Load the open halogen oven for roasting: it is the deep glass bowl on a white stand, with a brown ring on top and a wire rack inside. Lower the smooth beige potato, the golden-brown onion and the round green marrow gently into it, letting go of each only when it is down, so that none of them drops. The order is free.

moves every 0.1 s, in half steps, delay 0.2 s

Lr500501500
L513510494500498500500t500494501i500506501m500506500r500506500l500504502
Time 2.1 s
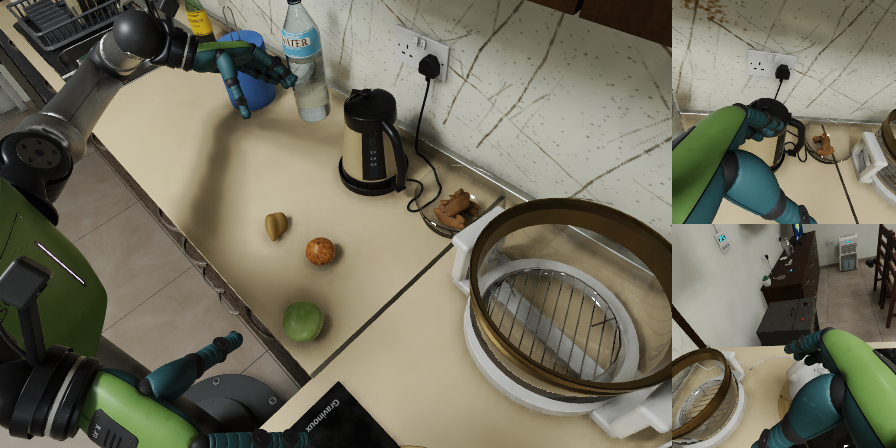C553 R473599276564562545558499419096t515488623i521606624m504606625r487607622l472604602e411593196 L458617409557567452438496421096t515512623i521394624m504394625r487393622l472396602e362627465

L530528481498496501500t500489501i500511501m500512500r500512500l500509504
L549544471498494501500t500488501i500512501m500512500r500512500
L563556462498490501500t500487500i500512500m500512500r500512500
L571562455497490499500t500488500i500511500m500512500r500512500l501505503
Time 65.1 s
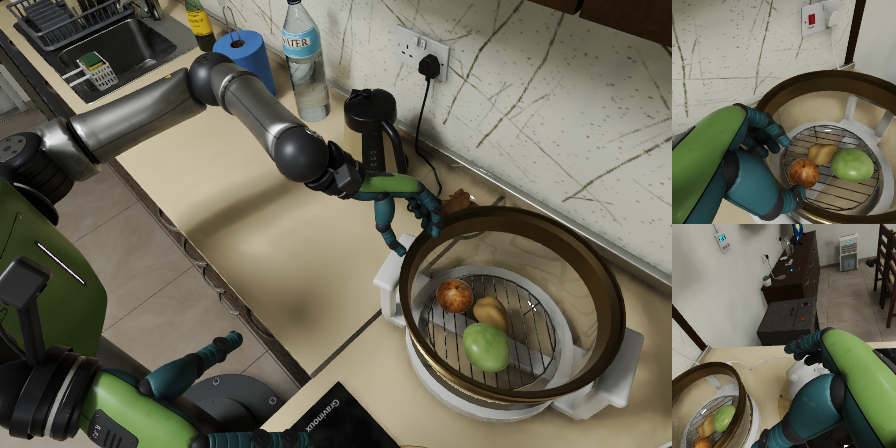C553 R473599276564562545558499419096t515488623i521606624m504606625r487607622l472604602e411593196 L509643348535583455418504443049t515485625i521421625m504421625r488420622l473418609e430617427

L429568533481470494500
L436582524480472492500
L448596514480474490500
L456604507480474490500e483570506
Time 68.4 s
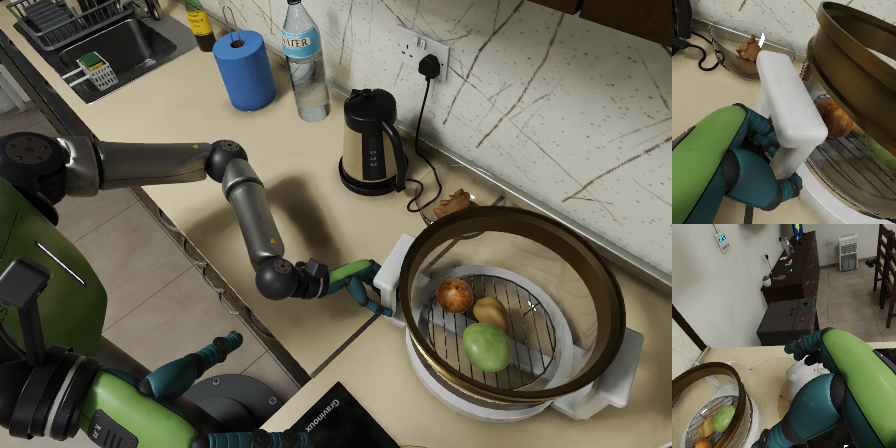C553 R473599276564562545558499419096t515488623i521606624m504606625r487607622l472604602e411593196 L505689341568558454448494415021t515471625i521436625m504433625r487435622l473432609e423663418

Lt500500499i500499499m500504500r500500499l500505500
Lt500499500i500502500m500499500l500504500
Lt501486497i499509499m500502499r500501500l500503500
Lt502474491i499515495m500506497r501503499
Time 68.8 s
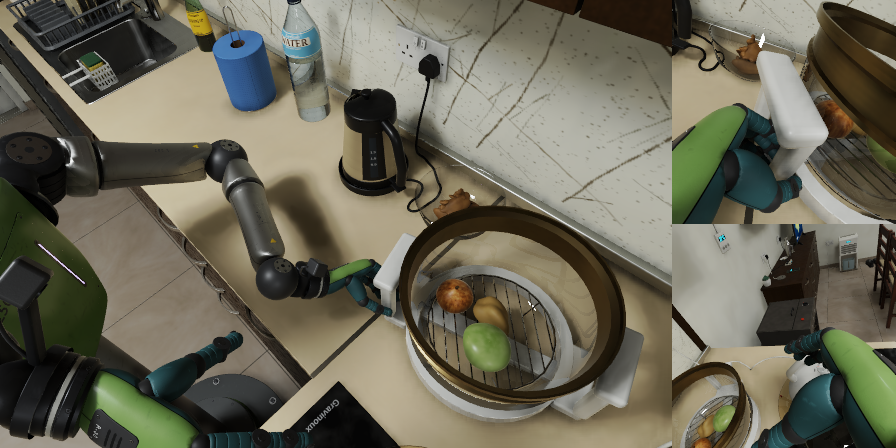C553 R473599276564562545558499419096t515488623i521606624m504606625r487607622l472604602e411593196 L505689341568558454448494415020t515472624i521436625m504436625r487435621l472438609e423663418

Lt504467486i499519492m500509496r501505499
Lm500509496
L505500503i499520493m501510497l500501500
L512500504r500505498
L523500507i499519493e508490497
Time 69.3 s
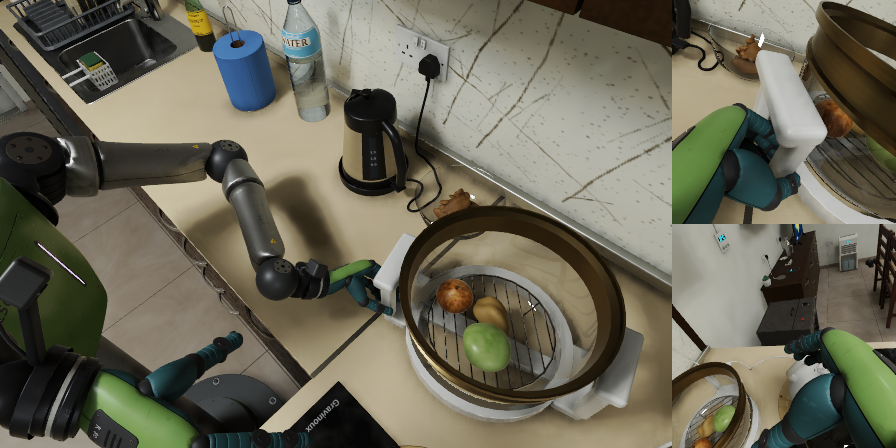C553 R473599276564562545558499419096t515488623i521606624m504606625r487607622l472604602e411593196 L505689341568558454447495415016t515468624i521438625m504436625r488435622l473440609e423663418

L537500509e511488496
L546500512e510490492
L546500512500500500500e510492492
L549500515e510490492
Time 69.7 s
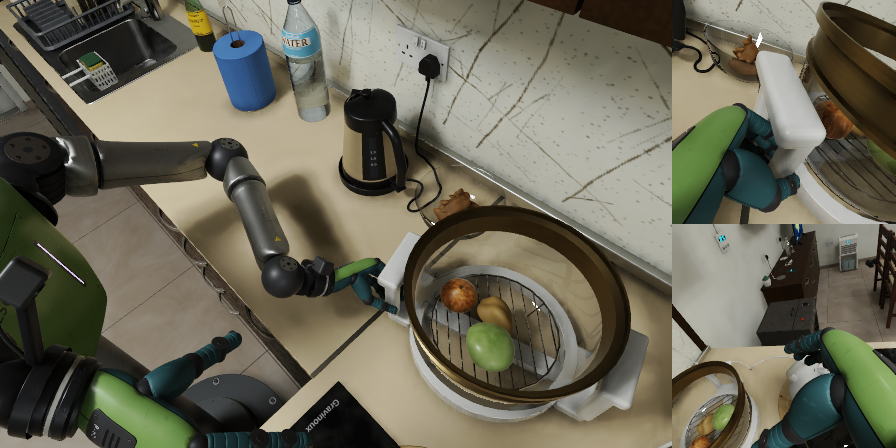C553 R473599276564562545558499419096t515488623i521606624m504606625r487607622l472604602e411593196 L511689342567558454447494416015t514469624i522440625m505437625r487436621l473441609e424661417

L549500515e510490492
L550500517
L548500517500500500500t507468486
L549500519
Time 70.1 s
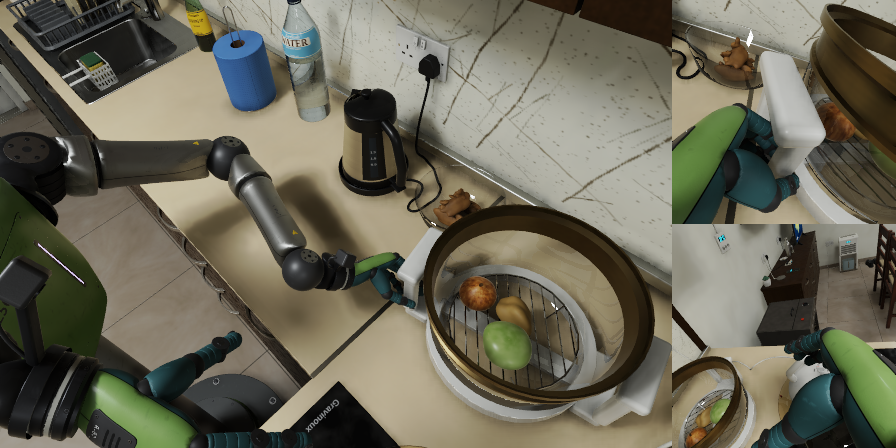C553 R473599276564562545558499419096t515488623i521606624m504606625r487607622l472604602e411593196 L519689344567558453446494416015t513469624i522440625m505437625r487435621l473441609e426659416

L547500520501500497500
L545500521e512488492
L545500521500498500500t509468487
L541500520500498500500
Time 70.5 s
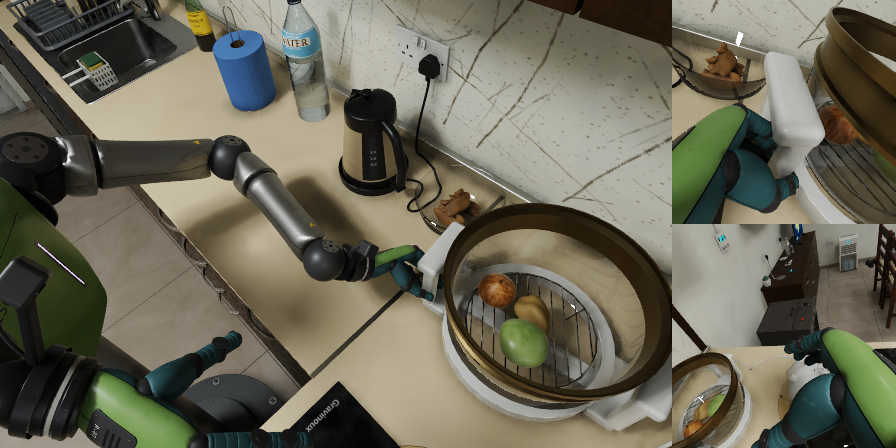C553 R473599276564562545558499419096t515488623i521606624m504606625r487607622l472604602e411593196 L528689348566558451444495417016t513469623i522440626m505437625r487434622l473441609e428657415

L536502519
L534502518500498500500
L529500516500498500500
L524500515t511468487m499510495
